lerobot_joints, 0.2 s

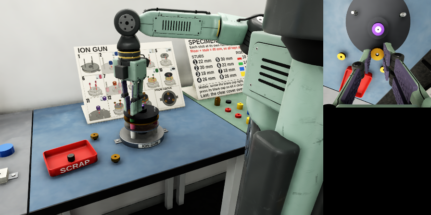R joints 38 109 -79 110 112 -93 -53, 640 159 128, 0 0 -100, -79 -61 0, 22. Torso joints 596. Base. Camera -15 299 418, 86 -31 -40, -34 -94 1
{"j1.pos": 37.6, "j2.pos": 109.4, "j3.pos": -79.1, "j4.pos": 109.8, "j5.pos": 112.1, "j6.pos": -93.1, "j7.pos": -52.8, "grip.pos": 19, "t1.pos": 596.3, "forward.pos": 0.0, "left.pos": 0.0, "turn_left.pos": 0.0}

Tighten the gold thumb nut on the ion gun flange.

{"j1.pos": 37.8, "j2.pos": 110.3, "j3.pos": -79.8, "j4.pos": 109.9, "j5.pos": 112.7, "j6.pos": -92.1, "j7.pos": -25.1, "grip.pos": 15, "t1.pos": 597.1, "forward.pos": 0.0, "left.pos": -0.1, "turn_left.pos": 0.0}
